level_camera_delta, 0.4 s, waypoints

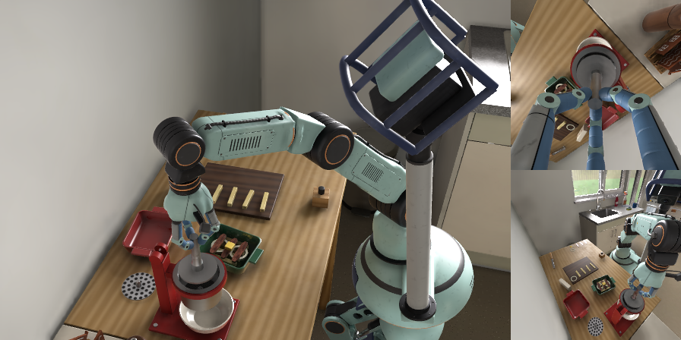R -139 841 778, 2 100 1, -100 2 6, 13, tips 0 -15 146, 11 7 146, -14 8 146. Base. Camera 1122, -1 64 76, 100 1 0

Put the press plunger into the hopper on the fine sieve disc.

R500529500501500500487t500515492i482490488m519489488
